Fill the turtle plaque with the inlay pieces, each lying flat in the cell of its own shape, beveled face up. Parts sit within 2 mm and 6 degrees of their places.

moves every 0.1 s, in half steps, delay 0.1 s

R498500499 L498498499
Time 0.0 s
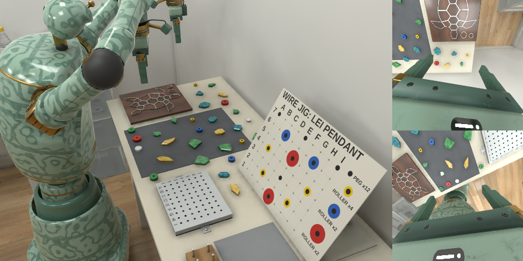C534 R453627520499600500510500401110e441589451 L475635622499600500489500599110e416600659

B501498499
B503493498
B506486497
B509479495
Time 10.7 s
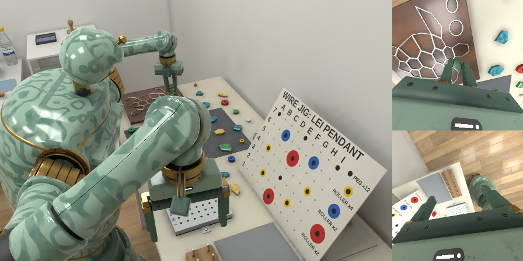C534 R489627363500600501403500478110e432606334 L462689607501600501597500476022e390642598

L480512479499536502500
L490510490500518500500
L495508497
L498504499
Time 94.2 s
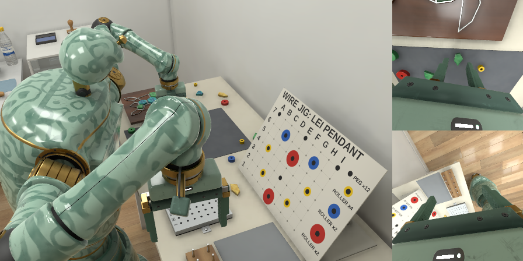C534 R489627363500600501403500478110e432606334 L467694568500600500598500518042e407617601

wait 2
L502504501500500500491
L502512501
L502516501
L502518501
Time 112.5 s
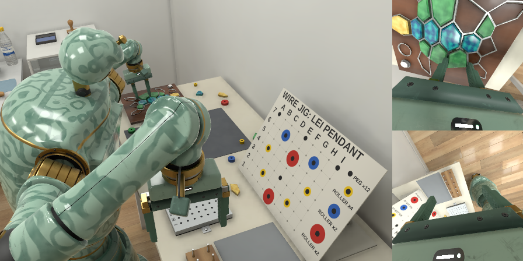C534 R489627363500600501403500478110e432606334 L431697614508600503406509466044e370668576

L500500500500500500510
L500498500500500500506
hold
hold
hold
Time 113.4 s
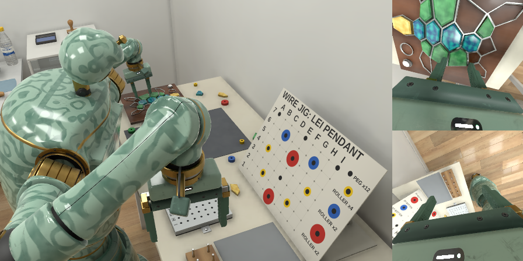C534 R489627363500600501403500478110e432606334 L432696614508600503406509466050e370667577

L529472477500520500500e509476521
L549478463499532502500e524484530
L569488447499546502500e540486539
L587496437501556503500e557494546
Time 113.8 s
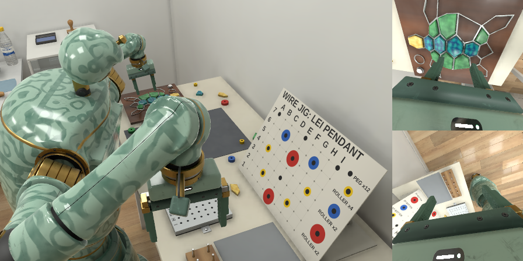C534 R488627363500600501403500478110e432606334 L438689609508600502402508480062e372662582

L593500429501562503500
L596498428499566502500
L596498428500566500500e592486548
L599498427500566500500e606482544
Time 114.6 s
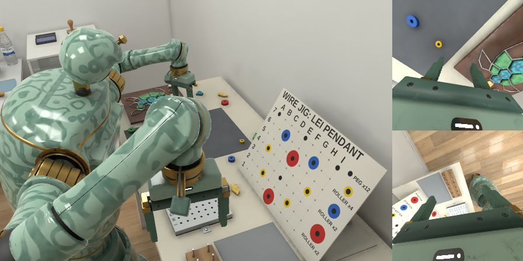C534 R489627363500600501403500478110e432606334 L480689579503600497427504569062e411651602

L598498429501566498500
L597498431501564498500e625380474
L599498432501566498500e624408456
L601500428499566497500
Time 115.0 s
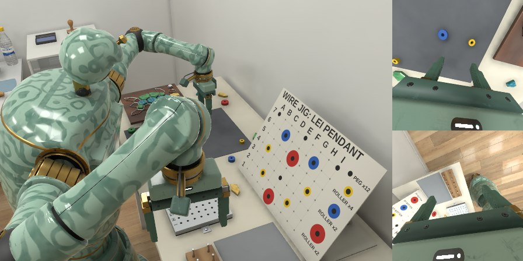C534 R489627363500600501403500478110e432606334 L501689564499600498469502595062e439626601

L601498428500566496500
L601498428500566496500
L601502428500564496500
L599506432502562497500e587514423
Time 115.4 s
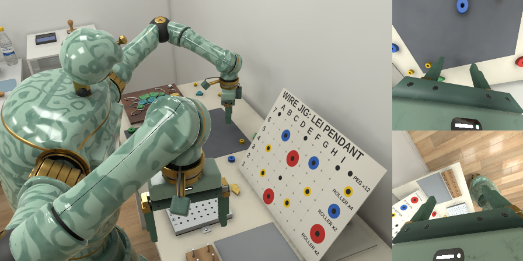C534 R489627363500600501403500478110e432606334 L523689548498600499518501598062e465615586

L586510441502556497500
L572516451500546496500
L551518467500532496500
L531516481499518497500
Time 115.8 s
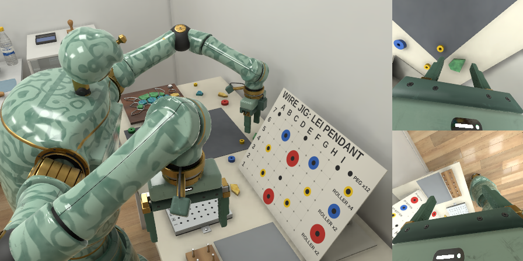C534 R489627363500600501403500478110e432606334 L540691536498600500554501584062e482618570

L516512493499508497500
L505508498
L500504500
hold
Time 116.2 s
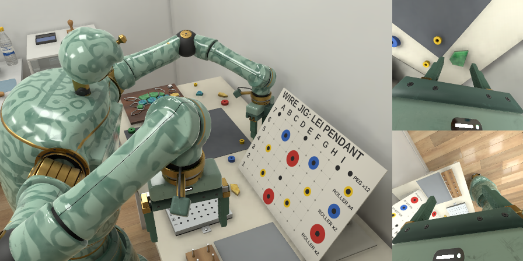C534 R489627363500600501403500478110e432606334 L546695532499600500564500577062e485621566

hold
hold
hold
L500504500500502500491
L501510498
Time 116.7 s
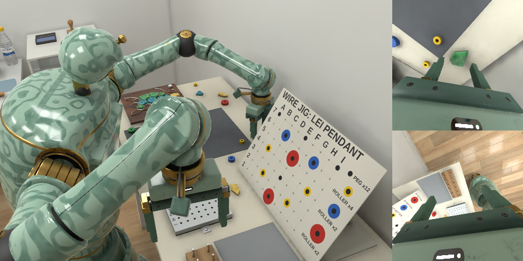C534 R489627363500600501403500478110e432606334 L546695532500600500564500577062e485621566

L501516498
L501518498500502500500
L500516500
L500514500
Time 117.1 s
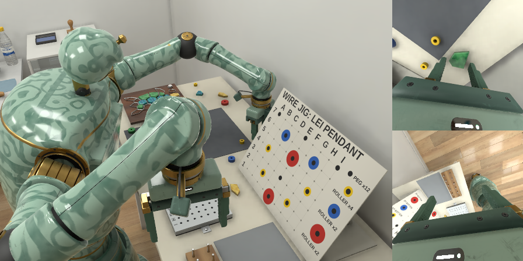C534 R489627363500600501403500478110e432606334 L546698532500600500565500576053e486623565

L500510500
L500506500
hold
L498500499500500500479
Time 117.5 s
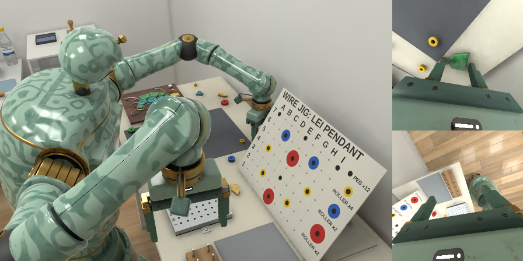C534 R489627363500600501403500478110e432606334 L547701532500600500565500576053e486624565

hold
hold
L499498502
hold
hold
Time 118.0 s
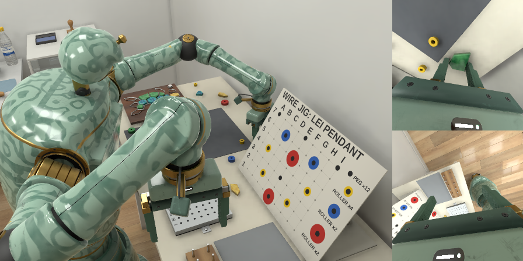C534 R489627363500600501403500478110e432606334 L547701532500600500565500576041e486624565

L498496499
L498486499
L497474501
L493462505500504500500
L483454509500510500500
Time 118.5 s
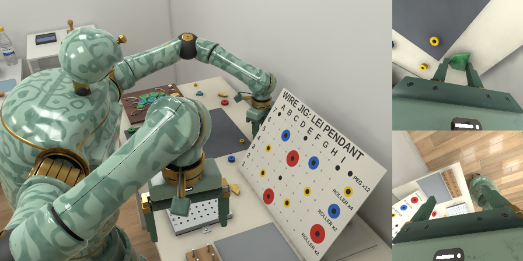C534 R489627363500600501403500478110e432606334 L546698532500600500565500576041e486622565

L463456520500522500500e470484541
L440466533499536502500
L417480549498552503500
L397492559498564503500e419496583
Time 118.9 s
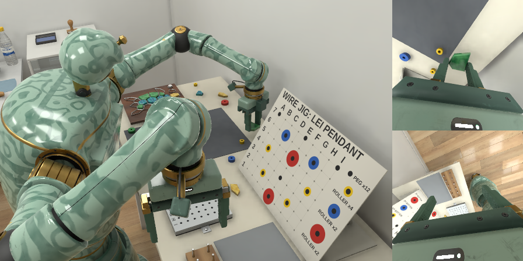C534 R489627363500600501403500478110e432606334 L539690536500600500577500564041e479619574

L386498564498570503500
L383500565500572504500
L384500567502574505500
L384500567502574505500
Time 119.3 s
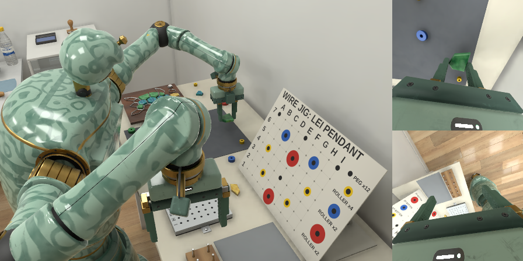C534 R489627363500600501403500478110e432606334 L519689548499600499597501525041e458621592

L384500567502574504500
L383502569504574505500
L383502569504574505500e371582521
L384500567504572505500e368584501
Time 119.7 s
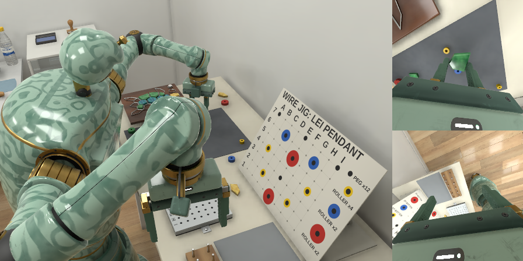C534 R489627363500600501403500478110e432606334 L490689564496600502593504463041e431634603

L383500569504572505500e361574485
L385500568505574503500e360572467
L387502569507574504500e366556452
L389504566507572504500e369538439
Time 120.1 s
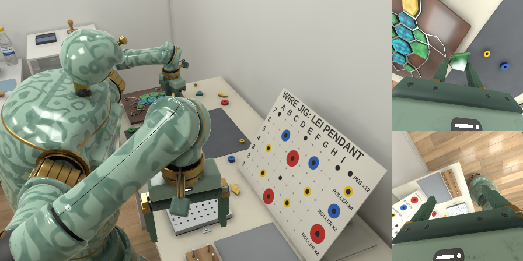C534 R489627363500600501403500478110e432606334 L465689579497600505559506420041e400652600

L402506559507562504500e389524437
L418506550505550503500e411524438
L443508536503536502500e444516452
L465508521503522502500e468508471
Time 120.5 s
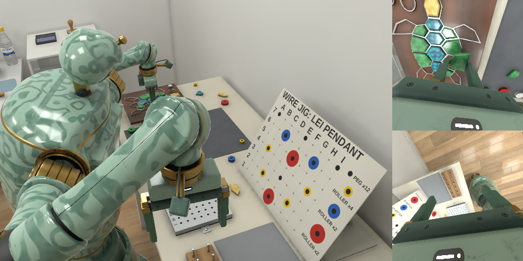C534 R489627363500600501403500478110e432606334 L444690591499600509516509402041e376660586

L482504511501510503500
L495502504
L499502502500500500500
hold
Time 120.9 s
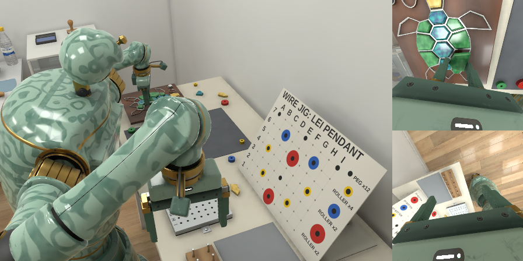C534 R489627363500600501403500478110e432606334 L439691594499600509506509401041e372661582

hold
hold
L500498500
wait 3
L498504499
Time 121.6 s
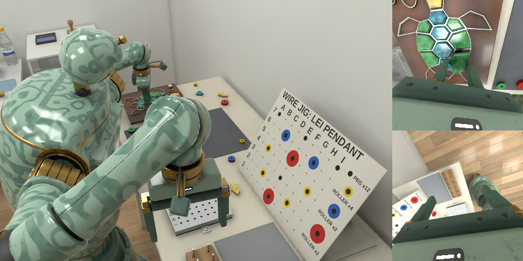C534 R489627363500600501403500478110e432606334 L439691594499600510506510401041e372662582

L498510499
L500514500
L500516500
L500514500
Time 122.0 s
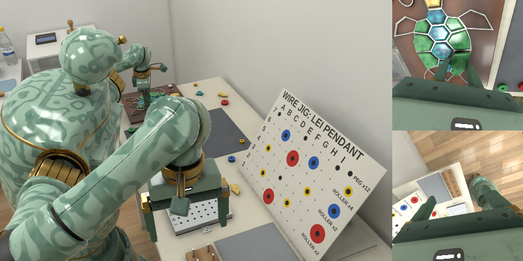C534 R489627363500600501403500478110e432606334 L439694594499600510506510401041e372663581

L500512500e496504495
L500508500e497498498
L498506499e495500497
L498502499501500498500e498500496
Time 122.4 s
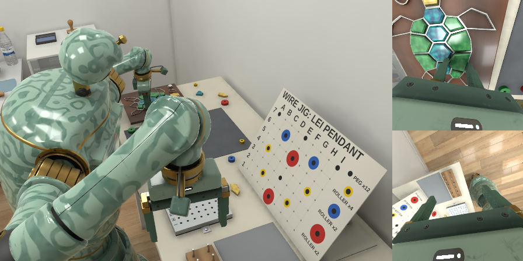C534 R489627363500600501403500478110e432606334 L439696594499600510506510401041e371665580

Le497496498
hold
L500500500
L500500500500500500510
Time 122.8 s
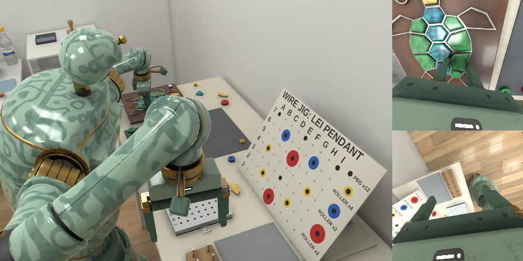C534 R489627363500600501403500478110e432606334 L439697594500599510506510401041e371664580

L500500500500500500506
hold
hold
L500498500
L500492500
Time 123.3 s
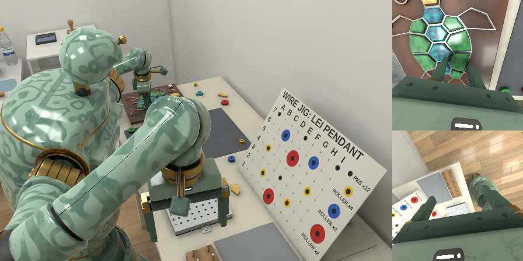C534 R489627363500600501403500478110e432606334 L439697594500600510506510401047e371665580

L500484500
L503476502500496500500
L512470507499490502503
L531472518497480501500
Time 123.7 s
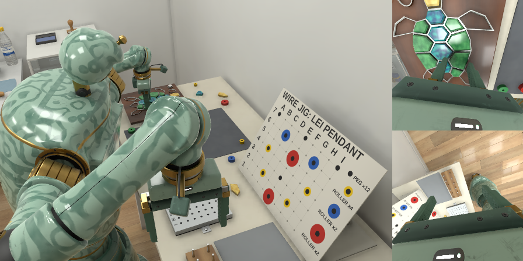C534 R489627363500600501403500478110e432606334 L439693594500599510507510401047e371661582

L552480530496466500500
L576488541497452498500
L594496549495442497500e591470559
L605498555495436497500e604486548
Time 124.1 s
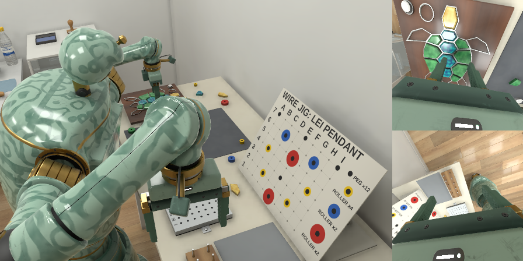C534 R489627363500600501403500478110e432606334 L448689599497600508526508404050e382651593

L608498557496432495500e606482540
L608500557497432494500
L605506555497434494500
L593512551498442495500
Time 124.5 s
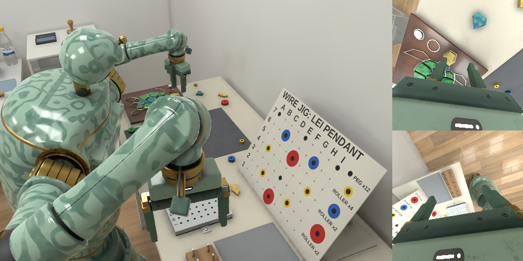C534 R489627363500600501403500478110e432606334 L471689611496600502569504428050e405646602

L579516543499452493500
L552516530501468494500
L530516517502480497500
L513514510
